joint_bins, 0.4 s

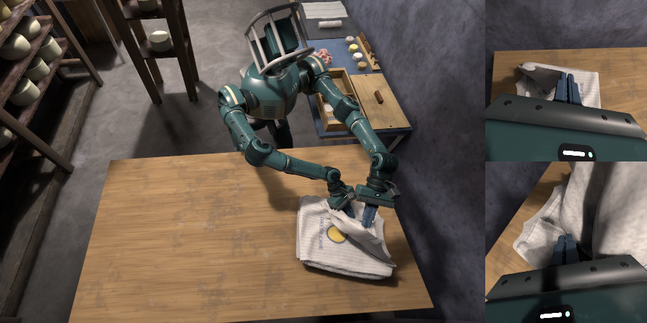R joints 101 7 -117 72 -122 44 77, 674 19 69, 74 17 -65, 21 -98 0, 3. L joints 100 -9 -63 16 -97 59 -18, 736 -47 250, 56 -50 -66, -66 -75 0, 2. Torso joints 276. Base. Camera 786 -506 1060, -48 21 -85, 45 89 -3

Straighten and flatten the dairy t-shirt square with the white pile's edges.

125 120 127 117 121 139 142 0 128 128 128 128 128 128 128 0 128 128 128 128
